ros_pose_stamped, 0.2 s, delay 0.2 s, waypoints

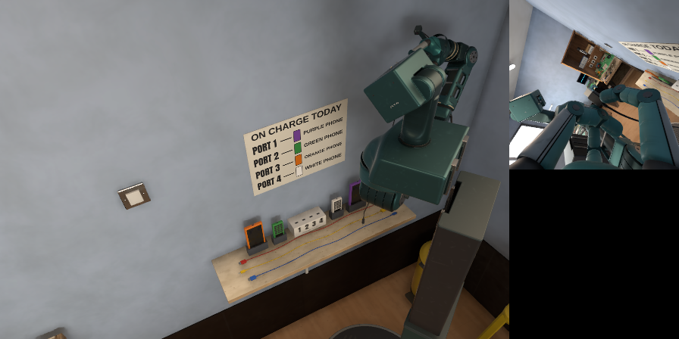R 184 -363 746, 57 81 -16, -10 -12 -99, 26, tips 0 30 106, 16 9 138, -14 8 138. Base. Camera -116 713 1285, 51 -57 -65, -81 -58 -12
pose: {position: {x: 0.1843, y: -0.3633, z: 0.7457}, orientation: {x: -0.724, y: 0.234, z: -0.193, w: 0.619}}
gripper: {position: 0.0261}
thumb: {thumb_x: 0.0000, thumb_y: 0.0298, thumb_z: 0.1065}
index: {index_x: 0.0161, index_y: 0.0093, index_z: 0.1384}
middle: {middle_x: -0.0136, middle_y: 0.0078, middle_z: 0.1380}
base: {forward: 0.0000, left: 0.0000, turn_left: 0.000}

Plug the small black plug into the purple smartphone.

pose: {position: {x: 0.1675, y: -0.3999, z: 0.7257}, orientation: {x: -0.678, y: 0.255, z: -0.213, w: 0.655}}
gripper: {position: 0.0107}
thumb: {thumb_x: 0.0000, thumb_y: 0.0297, thumb_z: 0.1065}
index: {index_x: 0.0041, index_y: 0.0023, index_z: 0.1302}
middle: {middle_x: -0.0027, middle_y: 0.0009, middle_z: 0.1300}
